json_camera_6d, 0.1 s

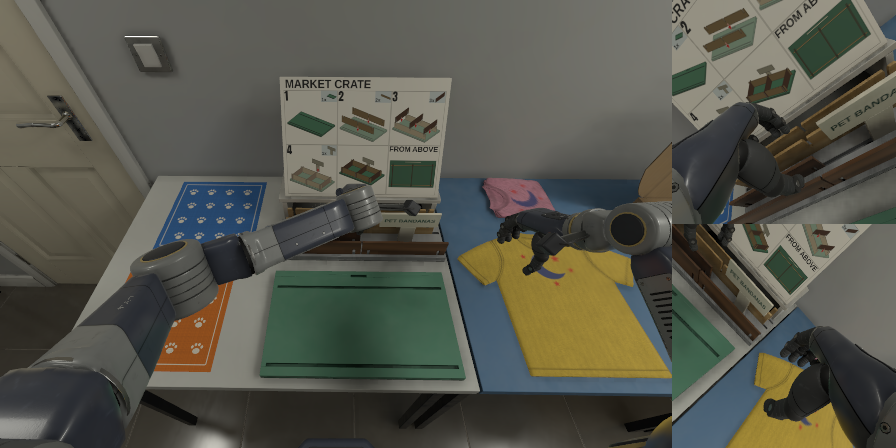R 358 57 631, 0 65 76, -24 -74 63, 63, tips 15 8 124, 21 85 126, 4 86 125, -12 86 122, -27 90 109. L 57 -18 782, 0 51 86, -1 86 -51, 61, tips 15 -8 124, 24 -82 125, 6 -86 125, -10 -40 66, -22 -39 60. Base. Head 0 50. Camera 728, 0 -64 -77
{"right": {"position": [0.358, 0.057, 0.631], "rotation": [-0.970, 0.186, -0.154, -0.242, -0.741, 0.627], "gripper": 0.063, "thumb": [0.015, 0.008, 0.124], "index": [0.021, 0.085, 0.126], "middle": [0.004, 0.086, 0.125], "ring": [-0.012, 0.086, 0.122], "little": [-0.027, 0.090, 0.109]}, "left": {"position": [0.057, -0.018, 0.782], "rotation": [1.000, 0.006, -0.005, -0.008, 0.859, -0.513], "gripper": 0.061, "thumb": [0.015, -0.008, 0.124], "index": [0.024, -0.082, 0.125], "middle": [0.006, -0.086, 0.125], "ring": [-0.010, -0.040, 0.066], "little": [-0.022, -0.039, 0.060]}, "base": [0.000, 0.000, 0.000], "head": [0.001, 0.869]}

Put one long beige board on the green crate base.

{"right": {"position": [0.358, 0.057, 0.631], "rotation": [-0.970, 0.187, -0.154, -0.242, -0.741, 0.627], "gripper": 0.043, "thumb": [0.015, 0.019, 0.124], "index": [0.021, 0.074, 0.126], "middle": [0.004, 0.074, 0.125], "ring": [-0.012, 0.074, 0.122], "little": [-0.027, 0.079, 0.109]}, "left": {"position": [0.065, -0.023, 0.823], "rotation": [1.000, 0.008, -0.006, -0.010, 0.872, -0.490], "gripper": 0.041, "thumb": [0.015, -0.020, 0.124], "index": [0.024, -0.070, 0.125], "middle": [0.006, -0.074, 0.125], "ring": [-0.010, -0.040, 0.066], "little": [-0.021, -0.038, 0.061]}, "base": [0.000, 0.000, 0.000], "head": [0.001, 0.869]}
